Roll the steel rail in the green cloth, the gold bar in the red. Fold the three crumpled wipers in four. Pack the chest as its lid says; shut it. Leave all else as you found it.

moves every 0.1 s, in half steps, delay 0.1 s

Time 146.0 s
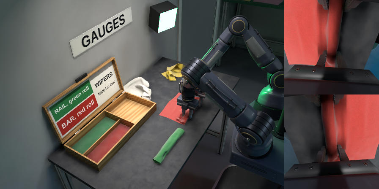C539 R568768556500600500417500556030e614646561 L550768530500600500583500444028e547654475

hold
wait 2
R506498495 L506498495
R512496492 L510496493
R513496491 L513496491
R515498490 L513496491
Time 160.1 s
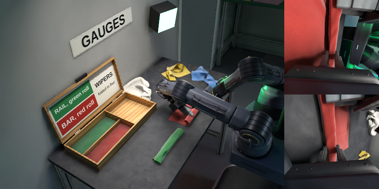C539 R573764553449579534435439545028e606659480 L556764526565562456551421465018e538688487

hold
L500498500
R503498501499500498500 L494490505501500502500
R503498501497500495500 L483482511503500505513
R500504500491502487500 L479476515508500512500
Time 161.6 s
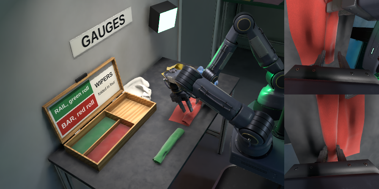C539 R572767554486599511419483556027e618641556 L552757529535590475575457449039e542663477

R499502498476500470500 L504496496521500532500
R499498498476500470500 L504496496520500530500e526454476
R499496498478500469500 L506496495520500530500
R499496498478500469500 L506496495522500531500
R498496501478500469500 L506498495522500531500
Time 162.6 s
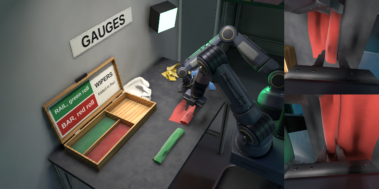C539 R570766554542586471429551549027e608667575 L554756528479597513580524445039e563638472

R496494502481500471500 L504502498518500527500e573482539
R496494502482500473500 L503504496517500525500
R499492503483500475500 L501508497517500525500
R500492500485500479500 L496514502516498523500
R500496500491500487500 L491520509513500518500
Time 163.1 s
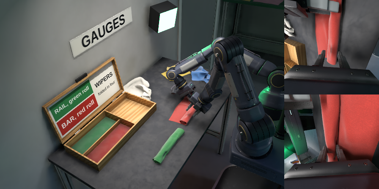C539 R569764555561567458445574538027e600683575 L554758527458586528571551451039e579634481

L487524511511500513500e479534538
L487524511506500508500
L488520508
L493510504
hold
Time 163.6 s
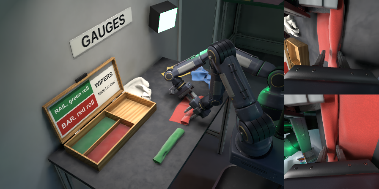C539 R569764555565561455449579535027e598687574 L551763530449579534565562455039e575642489

hold
L502498499500500500469
hold
hold
L499500498
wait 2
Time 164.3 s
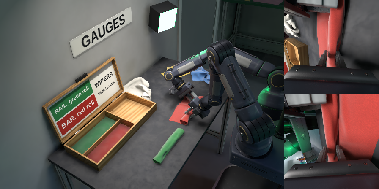C539 R569764555565562455449579535027e598687574 L551764530449579534565561455019e575642490

hold
hold
R508498494 L508498494
R516498487 L515496490
R521496485 L520496486
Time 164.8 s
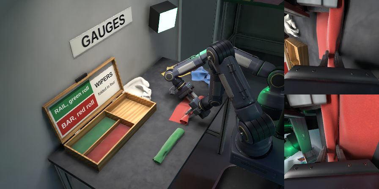C539 R570764555565561455450579535027e598687574 L552764529449579535565562455018e575642490

R521498485 L521498485
R520498486 L520498486
R518500487498500501510 L518500487
R512498492500500500508
hold
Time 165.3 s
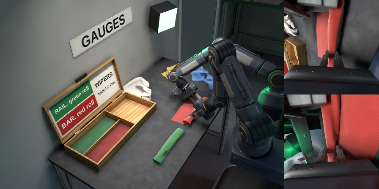C539 R575764551565561455450579535027e600683576 L556764526449579535564562455018e576642490

L502498499
hold
hold
R500500500501500502500
R492492506502500504500 L502498499501500497500
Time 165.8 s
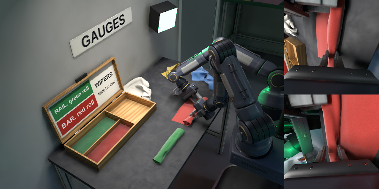C539 R575764551565561455450579535035e601682576 L557764526449579534565561455018e576642490

R483484511503500505511 L500498500497500495500
R479476513508500512500 L497502499491500487500
R481474512513500518500 L497504499486500480500
R487476509516500523500 L497504499484498477500
R491484504516500523500 L498504501483500475500
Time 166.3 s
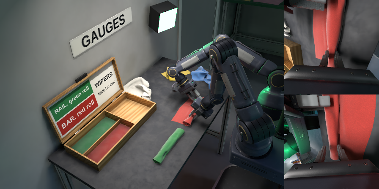C539 R570759555558571460442571540042e602677575 L556765526458587527571550451018e577640487

R496490502515500521500 L499500503487500478500e498494492
R500492500513500521500 L499500503487500479500
R501494497513500521500 L496502502485500479500
R503494496516500523500 L496502500483500475500e410526458
R504494496519500529500 L497502499481500471500
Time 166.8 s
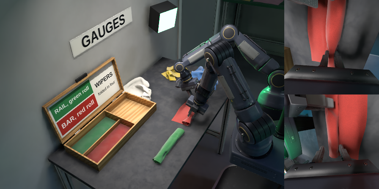C539 R570757555542586471429552548046e609664575 L555765527477596514580527446018e571639483

R505494497520500530500 L500502500480502470500
R505494497521500530500 L500502500479502468500
R505496497521500530500 L498500501479500468500
R505496497521500530500 L498498501479500466500
R505496497521500530500 L498498501479500468500
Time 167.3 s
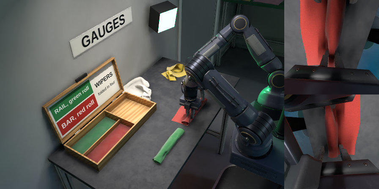C539 R571756555517598488419520555046e619650571 L554766528506600496582493444018e551650475

R504496496522500531500 L496496502479500468500
R504498496521500532500 L496496502478500469500
R505500497521500532500 L496498502478500469500
R504500498521500530500 L498498501480500470500
R503500496521500528500 L498498501481500471500
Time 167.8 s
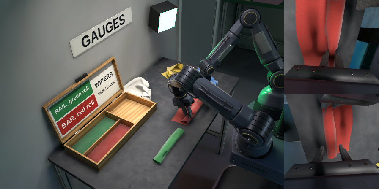C539 R571756554488599508418486556046e627638562 L553765528535591476575458449018e541665478

R503500496519500529500 L496500502481500471500
R504500498518500527500 L497500504482500473500
R503500496516500523500e474484399 L498498501485500479500
R507500496512500514500e481496436 L499496498487500484500
R508502498509500513500e489502483 L500494500488500486500
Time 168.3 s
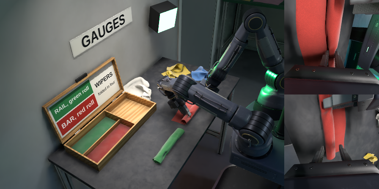C539 R572756553466591524425459551046e623631539 L552765529555575463562434458018e539680485

R503506501511500517500e488512530 L500494500490500485500
R497510504514502520500 L499494503487500479500
R490516503513500522500 L498494501488500481500
R487522504512500519500
R486522507506500513500
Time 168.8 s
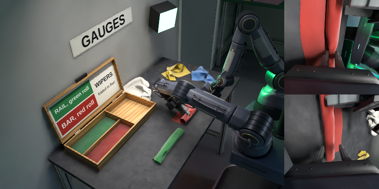C539 R571760554452581533433442546046e619635545 L551764530565562456551421465018e539691491

R486522507
R488518508501500502500
hold
hold
hold
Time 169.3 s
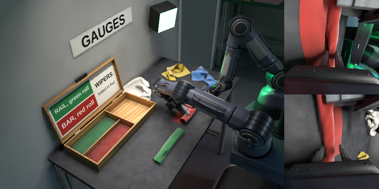C539 R568764556449579535435438545046e612642549 L551764529565562456551422465018e539691491

R502500499500500500461
hold
hold
hold
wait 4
R506496495 L509498496
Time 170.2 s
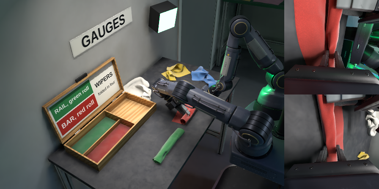C539 R569764556449579535435439545028e612642549 L551764529565562456551421465018e539691491

R513496491 L515498490
R516496487 L521498487
R518498487 L520498486
R516498487 L518498487
R514498488 L517498489500502500510
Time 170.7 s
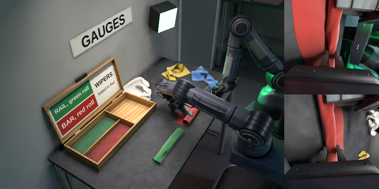C539 R572764553449579535435439544028e612642549 L555764527565562456551421465018e538688489

R508498494 L511498495499502498508
L505498497
L504500498500500500500
L499498498
R502498499499500498500 L491490504501500502500
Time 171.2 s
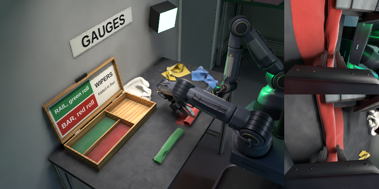C539 R573764552449579535435439545028e612642548 L557764526565561455551421465026e538687488

R502498499496500496500 L481480512503500505514
R501502502491500487500 L480476514508500512500
R501506502487500479500 L482476513513500518500
R498508501483500475500 L487478509516500523500
R500510500482500473500e495484431 L493484504517500525500
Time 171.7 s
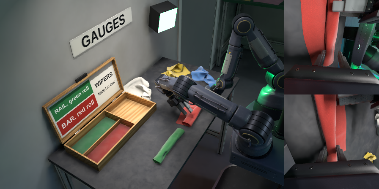C539 R573765553457585530429448548028e614639547 L552760529560569459557427461039e539682487

R502508499483500475500e475494378 L498490501516500523500
R499508498485500479500e459516337 L502494499514500520500
R496502500486500480500e451544330 L503494496514500520500
R494500501484500477500 L503494496517500525500
R496502502481500471500e453564419 L504494498519500529500
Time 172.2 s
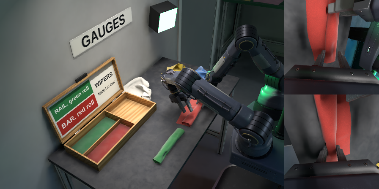C539 R572766553478597514420474554028e608640515 L551757529542586471571449451040e541668481

R502504504479500468500 L506494499520500530500
R502502504479500468500 L507494496520500530500
R502500504479500468500 L507496496521500532500
R501498502479500468500 L507496496521500532500
R501496502480500470500 L505496497521500530500
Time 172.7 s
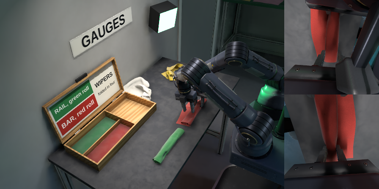C539 R571767554505600496417506556028e597654506 L552756529518598487580478445040e547653473

R501494502478500469500 L505496497521500530500
R499494503478500469500 L506498495521500532500
R496496502479500470500 L507500496520500530500
R498496501480500470500 L505500497520500530500
R498496501480500470500 L504500498520500530500
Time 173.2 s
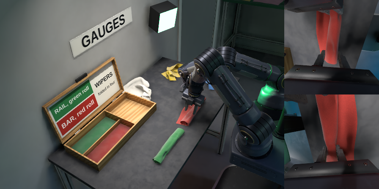C539 R570766554536590476425543551028e589665517 L554756528487599508582515444040e559640471

R498496501479502472500 L505500497519500529500e569472526
R499496503480502474500 L505500497520500526500
R499494503483500475500 L503502496517500525500
R498494501483500475500 L503504496514500524500e561496541
R496492502484500477500 L499508498514500524500
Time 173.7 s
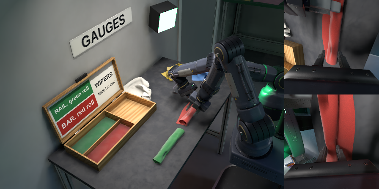C539 R570765555557573462440569541028e583679529 L554757527463590525574544449040e579633479

R496492502485500479500 L495514503516500523500
R500494500489500487500 L494520510516500519500
L490524512511500513500
L487524511505500506500
L487520509504500503500
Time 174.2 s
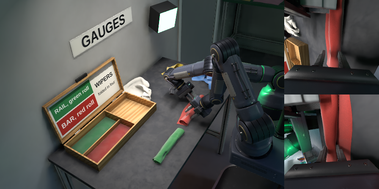C539 R569764555565561455449579535028e582688536 L552762529450579534565561455040e578639487

hold
L498502501
R502498499
hold
L502500499500500500468
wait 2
L500498500
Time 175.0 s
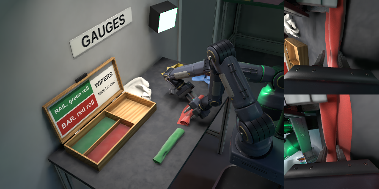C539 R569764555565561455449579535028e582688536 L551764530449579535565562455040e575642490

hold
hold
hold
hold
hold
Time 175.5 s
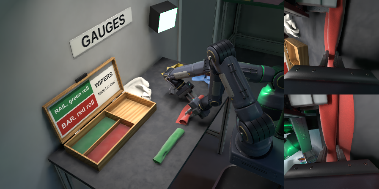C539 R569764555565561455450579535028e582688537 L551764530449579535565562455018e575642490

hold
R510498493 L508498494500498500500
R517498489 L514496488
R521498485 L520496486
R521500485 L521498485
R522500487 L521498485
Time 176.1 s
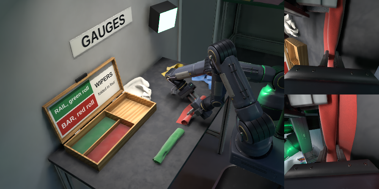C539 R571764554565561455449579535028e582686534 L553764528449579535564562455018e576642490

R519498488500500500510 L519498488
R512498492500500500508 L510498493
hold
R502500499
R500500500503500501500
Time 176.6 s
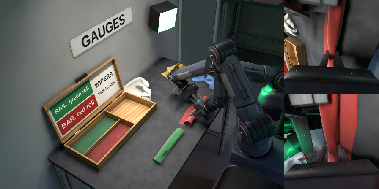C539 R575764551565561455450579534036e582683531 L557764526449579534565562455018e577642490

R494492505504500503500 L502498499499500498500
R483482511503500505511 L502498499497500495500
R478476513508500512500 L500500500491500487500
R479474513513500518500 L497504499486500480500
R487478509516500523500 L498504501484500477500
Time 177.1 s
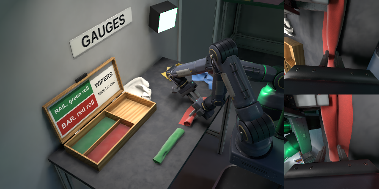C539 R571760554561567458445574538036e583681531 L556765526455584530569555452018e577640489

R494484505516500523500 L498504501483500475500e524488499
R499490503515500521500 L499502503487500478500e504494494
R500492500513500521500 L498500505487500479500
R501496497512500519500 L499500503487500482500
R503496496515498521500 L498500501484500477500e411522460
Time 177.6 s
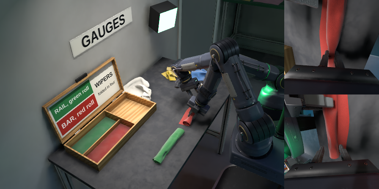C539 R570757555547582467433558546047e587669524 L555765527471594519578535447018e577638485

R504494498520498526500 L498500501482500473500
R505492497521500528500 L500500500480502470500
R505494497519500529500 L500502500479502468500
R504496498520500530500 L498500501479500468500
R504496498522500531500 L499498503479500468500
